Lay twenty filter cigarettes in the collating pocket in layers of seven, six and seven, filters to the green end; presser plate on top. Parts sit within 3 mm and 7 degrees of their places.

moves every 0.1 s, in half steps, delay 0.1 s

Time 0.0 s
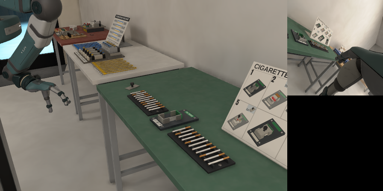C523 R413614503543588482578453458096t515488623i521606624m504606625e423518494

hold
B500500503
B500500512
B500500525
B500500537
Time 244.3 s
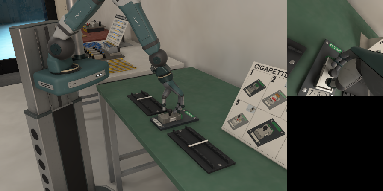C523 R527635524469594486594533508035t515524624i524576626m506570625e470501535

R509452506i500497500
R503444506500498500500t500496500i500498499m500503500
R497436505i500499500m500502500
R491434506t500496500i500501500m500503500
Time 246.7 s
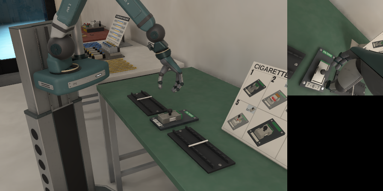C523 R525611527469594486594532509044t515517624i524576625m506576625e453489540

done
